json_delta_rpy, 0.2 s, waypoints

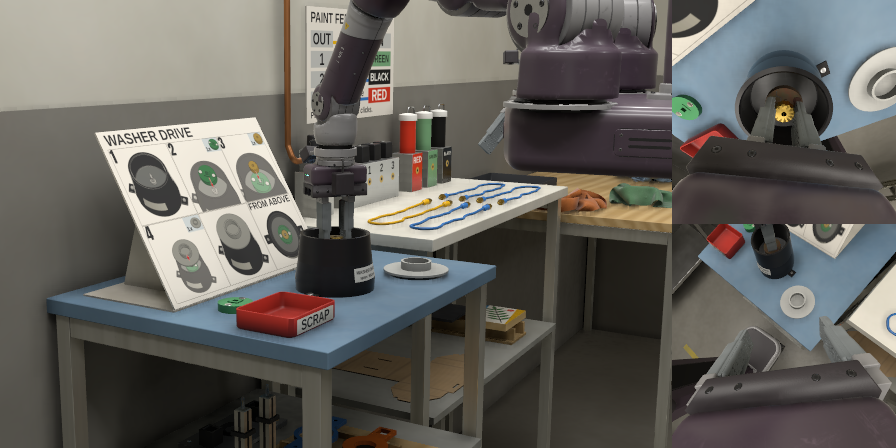R 260 -311 226, 47 45 -76, 68 -73 -1, 94. L 477 -87 85, 0 0 -100, -71 -71 0, 26. Camera -158 1285 386, 41 -89 -18, -91 -42 0

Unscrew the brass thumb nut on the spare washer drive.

{"right": {"position": {"x": -0.1, "y": 0.0, "z": 0.0}}, "left": {"position": {"x": -0.9, "y": 0.3, "z": -0.1}, "rotation": {"roll": 0.1, "pitch": 0.1, "yaw": -0.1}, "grip": 0.41}}
